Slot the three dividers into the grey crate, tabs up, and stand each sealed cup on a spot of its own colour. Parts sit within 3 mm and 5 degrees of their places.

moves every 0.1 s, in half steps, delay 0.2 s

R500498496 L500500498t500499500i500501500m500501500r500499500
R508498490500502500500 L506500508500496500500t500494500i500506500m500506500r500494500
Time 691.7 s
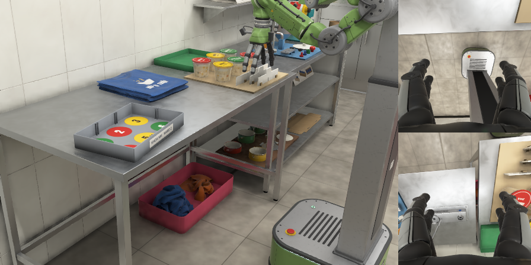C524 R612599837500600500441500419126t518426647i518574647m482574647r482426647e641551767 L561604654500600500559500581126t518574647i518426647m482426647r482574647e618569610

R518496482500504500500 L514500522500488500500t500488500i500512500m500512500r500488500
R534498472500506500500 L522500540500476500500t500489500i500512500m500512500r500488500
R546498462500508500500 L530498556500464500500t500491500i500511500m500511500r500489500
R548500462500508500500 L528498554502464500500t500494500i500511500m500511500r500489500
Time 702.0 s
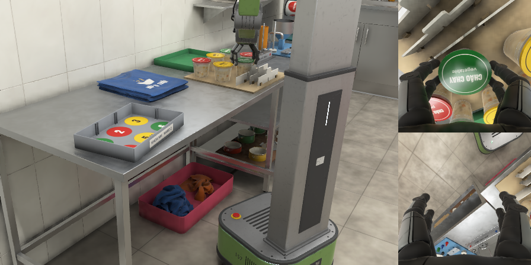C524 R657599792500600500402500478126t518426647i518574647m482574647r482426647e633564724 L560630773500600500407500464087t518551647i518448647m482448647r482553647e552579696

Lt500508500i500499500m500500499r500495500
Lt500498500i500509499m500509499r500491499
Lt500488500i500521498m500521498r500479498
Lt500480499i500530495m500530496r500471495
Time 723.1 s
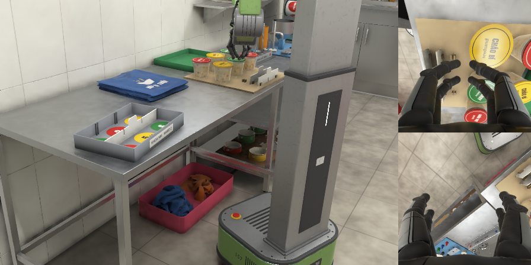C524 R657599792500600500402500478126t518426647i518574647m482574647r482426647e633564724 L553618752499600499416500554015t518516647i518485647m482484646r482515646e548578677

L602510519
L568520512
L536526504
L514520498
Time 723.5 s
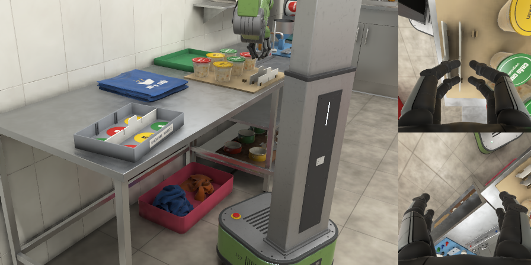C524 R657599792500600500402500478126t518426647i518574647m482574647r482426647e633564724 L577620757499600498417500555015t518516647i518485647m482484646r482515646e557577685

L504506496502500498500
hold
hold
L500500498
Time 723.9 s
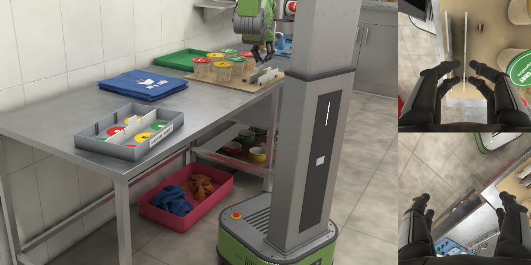C524 R657599792500600500402500478126t518426647i518574647m482574647r482426647e633564724 L580623758500600499417500555015t518516647i518485647m482484646r482515646e559579686

hold
L498512498
L498534496502502498500
L498548496
L498546498
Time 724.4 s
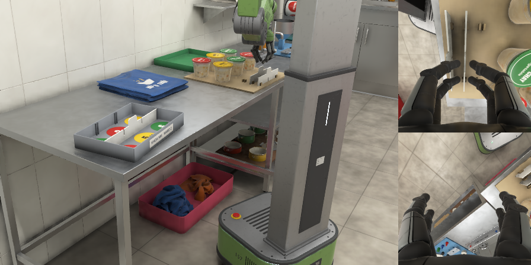C524 R657599792500600500402500478126t518426647i518574647m482574647r482426647e633564724 L580624758500600499417501555015t518516647i518485647m482484646r482515646e559579686

L500532498502500500500
L500514498
hold
hold
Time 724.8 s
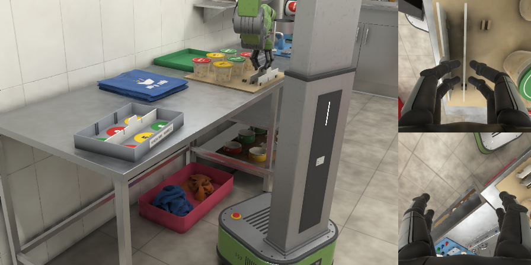C524 R657599792500600500402500478126t518426647i518574647m482574647r482426647e633564724 L579634758501600500417501556015t518516647i518485647m482484646r482515646e559583684

hold
hold
L498498496
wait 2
L498498498
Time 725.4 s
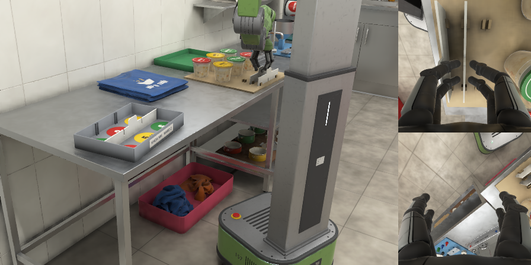C524 R657599792500600500402500478126t518426647i518574647m482574647r482426647e633564724 L579634758501600500417500556015t518516647i518485647m482484646r482515646e558584684

hold
hold
hold
Lt500495500i500505500m500504500r500496500
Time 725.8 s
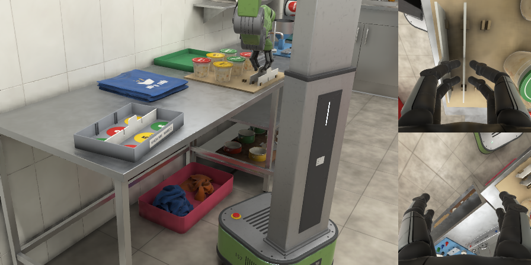C524 R657599792500600500402500478126t518426647i518574647m482574647r482426647e633564724 L579634758501600500417500556015t518516647i518485647m482484646r482515646e558584684

hold
Lt500495500i500505500r500496500
Lt500495500i500505500m500504500r500496500
Lt500495500i500505500m500504500r500496500
Lt500495500i500505500m500504500r500496500
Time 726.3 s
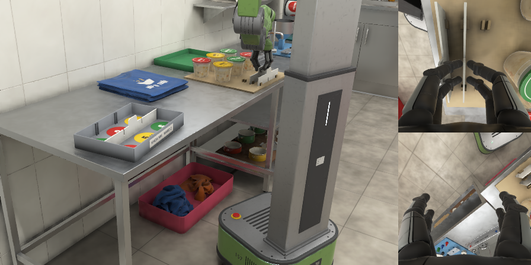C524 R657599792500600500402500478126t518426647i518574647m482574647r482426647e633564724 L579634758501600500417500556005t518510647i518490647m482488646r482511646e558584684

Lt500500499i500501499m500504500r500495500
Lt500498499i500504499m500501500r500498500
Lt500485493i500521489m500518491r500482491
Lt500473485i500537476m500533478r500466477
Lt500467477i500545463m500542466r500458465
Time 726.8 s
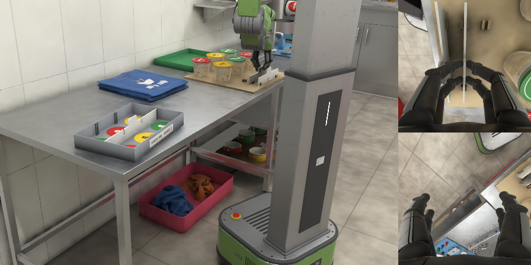C524 R657599792500600500402500478126t518426647i518574647m482574647r482426647e633564724 L579634758501600500417500556001t518508647i518491647m482491647r482508647e558584684

Lr500459467
L500488498t500469478m500541468
L500472498i500544464r500460468
L500450496
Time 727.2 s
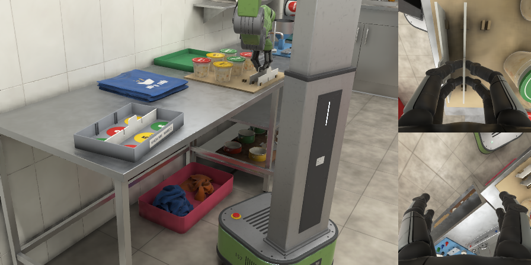C524 R657599792500600500402500478126t518426647i518574647m482574647r482426647e633564724 L579634758501600500417500556000t518505646i518492646m482493645r482506645e558584684

L500424496
L484408494500500502500
L458402490
L424422479498494500500
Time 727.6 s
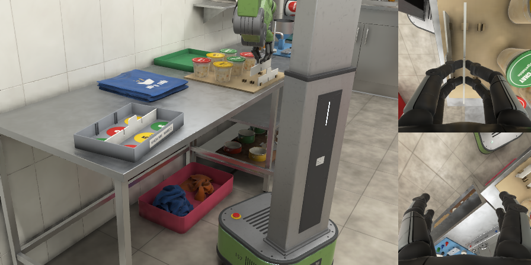C524 R657599792500600500402500478126t518426647i518574647m482574647r482426647e633564724 L579621758501600501417500556000t518505646i518492646m482493645r482506645e559580685

L394458471498484500500
L376488463498476500500
L372498459498474502500
L372500455498474502500
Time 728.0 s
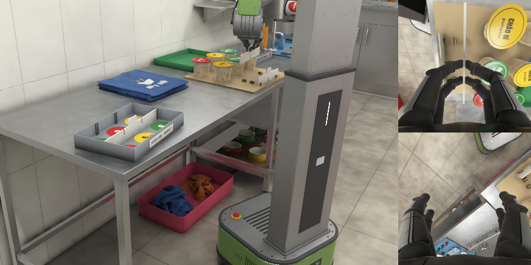C524 R657599792500600500402500478126t518426647i518574647m482574647r482426647e633564724 L561608753501600501413500549000t518505646i518492646m482493645r482506645e553573682

L374500451498472502500
L376500447498472502500
L378500443498474502500
L380500439498474502500
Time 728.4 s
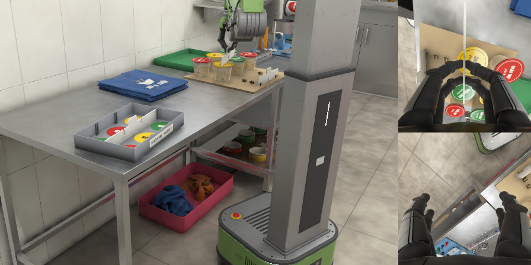C524 R657599792500600500402500478126t518426647i518574647m482574647r482426647e634564724 L534608744500600501405500531000t518505646i518492646m482493645r482506645e544573673

L382500433498472502500
L387500427498472502500
L389500423498472502500
L393500419496474502500
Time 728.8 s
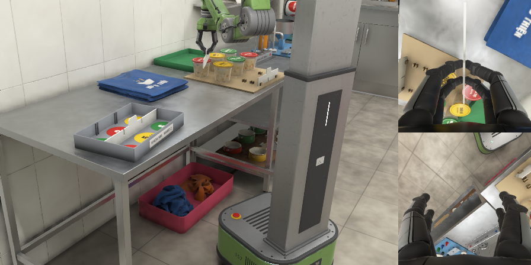C524 R657599792500600500402500478126t518426647i518574647m482574647r482426647e634564724 L509608731500600500401500512000t518505646i518492646m482493645r482506645e538573665

L397500413496474500500
L401500407498472500500
L407500403498472502500
L413500399498474502500
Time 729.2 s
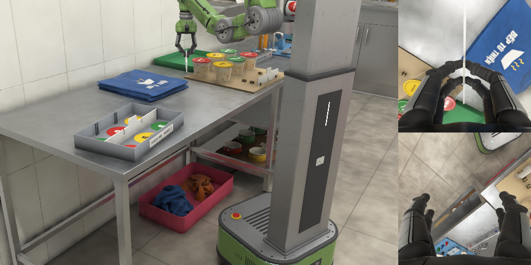C524 R657599792500600500402500478126t518426647i518574647m482574647r482426647e634564724 L486608713501600499400501492000t518505646i518492646m482493645r482506645e534572660

L417500395498474502500
L421500389498472502500
L427500385498472502500
L435500382498474500500
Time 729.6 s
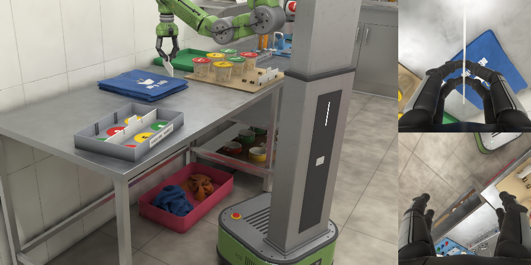C524 R657599792500600500402500478126t518426647i518574647m482574647r482426647e634564724 L468608692501600499404501472000t518505646i518492646m482493645r482506645e529571655

L441500378498474500500
L447498376498472502500
L453500374496472502500
L459500372496474500500
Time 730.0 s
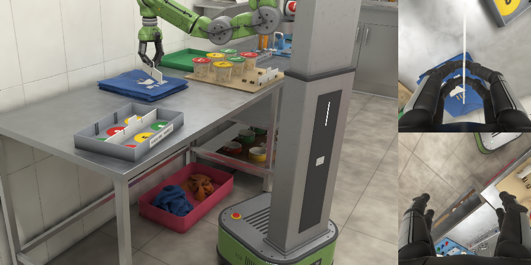C524 R657599792500600500402500478126t518426647i518574647m482574647r482426647e634564724 L454608667502600499411501454000t518505646i518492646m482493645r482506645e524571650

L465500370498474500500
L471500368498472500500
L477500366498472500500
L481498366498474502500
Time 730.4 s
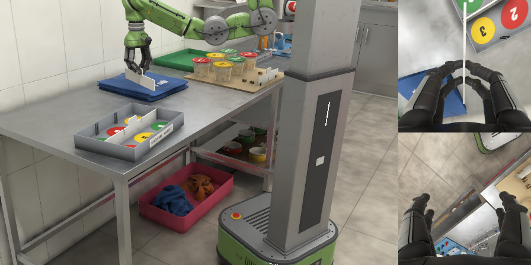C524 R656599792500600500402500478126t518426647i518574647m482574647r482426647e634564724 L446609640502600499422501437000t518505646i518492646m482493645r482506645e518570643

L485498366498474502500
L491500366496474500500
L497500366496472500500
L499498364498472500500
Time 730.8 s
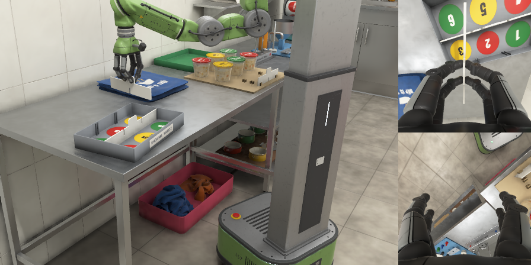C524 R656599792500600500402500478126t518426647i518574647m482574647r482426647e634564724 L441608612503600499436501423000t518505646i518492646m482493645r482506645e512569634

L503498364498472500500
L507516378498476500500
L507542406498482502500
L506556440498488502500
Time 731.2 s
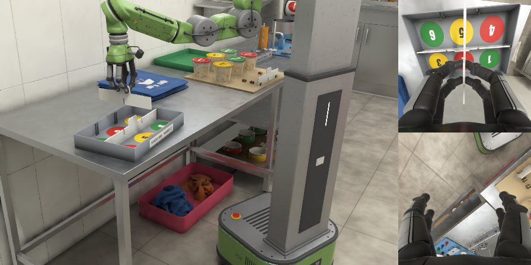C524 R656599792500600500402500478126t518426647i518574647m482574647r482426647e634564724 L441609583504600499453501412000t518505646i518492646m482493645r482506645e505566622

L504552474
L504534494
L504514500
L502502500t500470479i500545463
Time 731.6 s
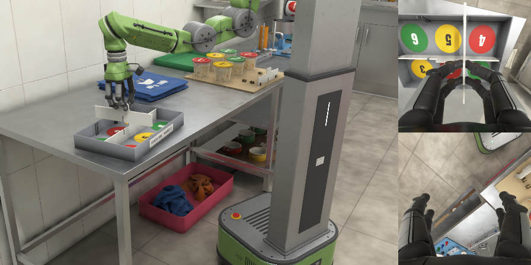C524 R656598791500600500402500478126t518426647i518574647m482574647r482426647e634564724 L442620573504600499459501409000t518505646i518492646m482493645r482506645e503570615

hold
hold
hold
hold
L504500502
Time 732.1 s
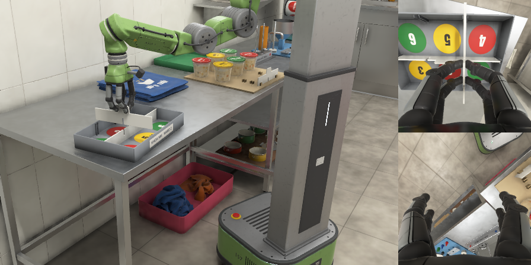C524 R656599792500600500402500478126t518426647i518574647m482574647r482426647e634564724 L442621573504600498459500409000t518505646i518492646m482493645r482506645e503572615

L506500502
L504498500
hold
hold
R502502500
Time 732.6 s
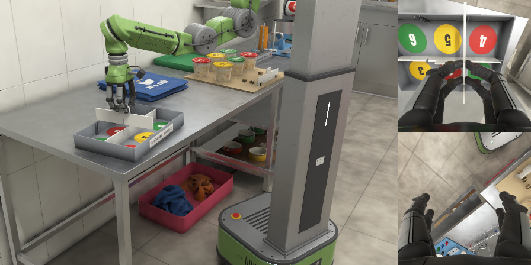C524 R656599792500600500402500478126t518426647i518574647m482574647r482426647e634564724 L443621573504600498459500409000t518505646i518492646m482493645r482506645e504572615

hold
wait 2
L502500500
L498504500502500498500
L496508500502500496500
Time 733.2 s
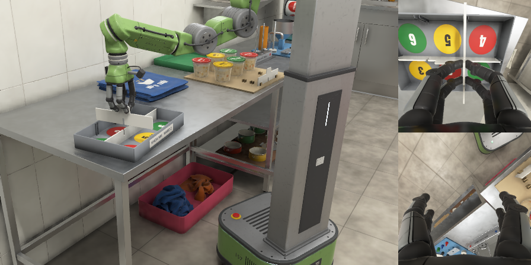C524 R656599792500600500402500478126t518426647i518574647m482574647r482426647e634564724 L442621573504600498459500409000t518505646i518492646m482493645r482506645e504572615

L496508500
L500506500
L502506500
L504506500
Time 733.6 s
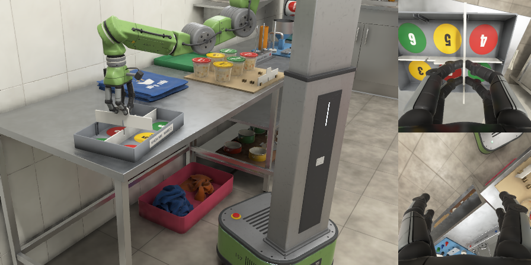C524 R656599792500600500402500478126t518426647i518574647m482574647r482426647e634564724 L442623573506600499459502409000t518505646i518492646m482493645r482506645e502571615

L502504500
L500506500
L498506502
L500506502
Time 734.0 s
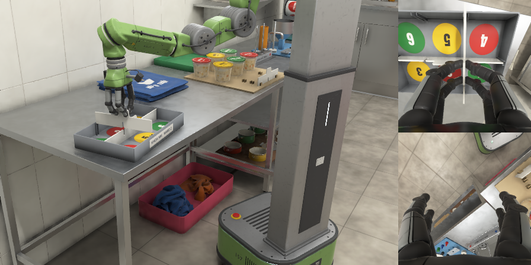C524 R656599792500600500402500478126t518426647i518574647m482574647r482426647e634564724 L442624573506600499460502409000t518505646i518492646m482493645r482506645e502572615

L500506500
L500506500
L502506500502500502500
L504508500
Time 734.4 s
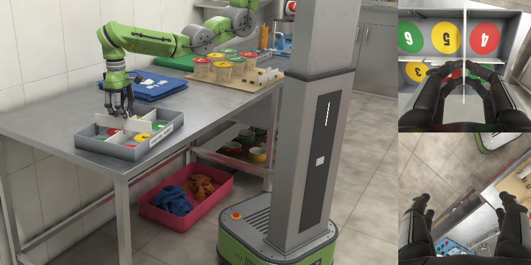C524 R656599792500600500402500478126t518426647i518574647m482574647r482426647e634564724 L441626573506600499460502409000t518505646i518492646m482493645r482506645e502573615

L504508500502500504500
L504508498502500504500
L504508498502500504500
L504508498502500504500
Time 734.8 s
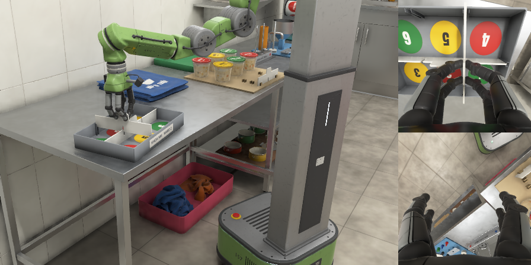C524 R656599792500600500402500478126t518426647i518574647m482574647r482426647e634564724 L441628573504600500459502409000t518505646i518493646m482493645r482506645e503574615

L504508500
L502508500500500502500
L502508500
L502508500
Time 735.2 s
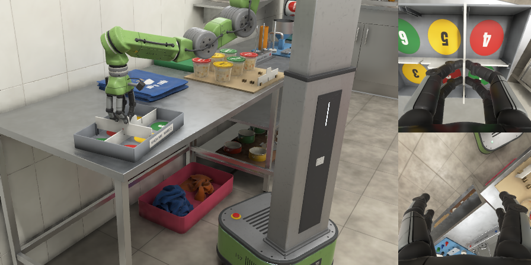C524 R656599792500600500402500478126t518426647i518574647m482574647r482426647e634564724 L442630573502600502459502409000t518505646i518492646m482493645r482506645e504575615

L502508500
L502510500
L502510500
L502508500
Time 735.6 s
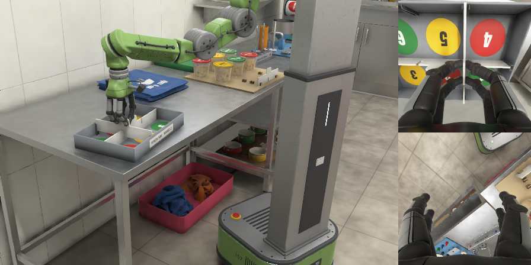C524 R656599792500600500402500478126t518426647i518574647m482574647r482426647e634564724 L442632573502600502459502409000t518505646i518492646m482493645r482506645e504576615

L502508500
L502510500
L502510500
L502508500
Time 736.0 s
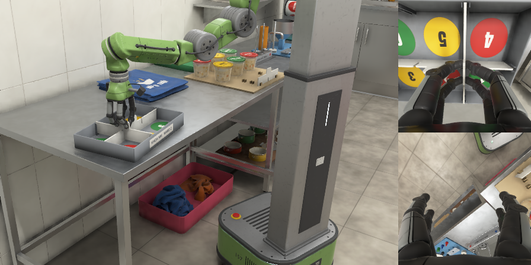C524 R656599792500600500402500478126t518426647i518574647m482574647r482426647e634564724 L442635573502600502459502409000t518505646i518492646m482493645r482506645e505577615

L502506500
hold
hold
hold
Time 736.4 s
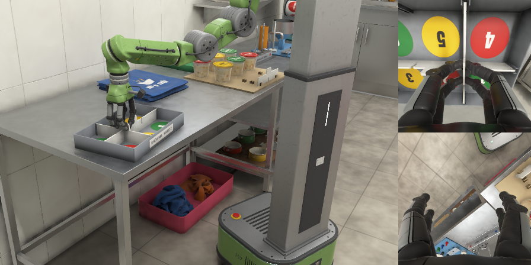C524 R656599792500600500402500478126t518426647i518574647m482574647r482426647e634564724 L442636573501600502459502409000t518505646i518492646m482493645r482506645e505578615

L502502500t500481489i500531481m500528483r500474484
Lt500497499i500506498m500505498r500495498
Lt500501500i500499500m500499500r500501500
L502498500t500501500i500499500m500499500r500501500
L502478500498500500500t500501500i500499500m500499500r500501500
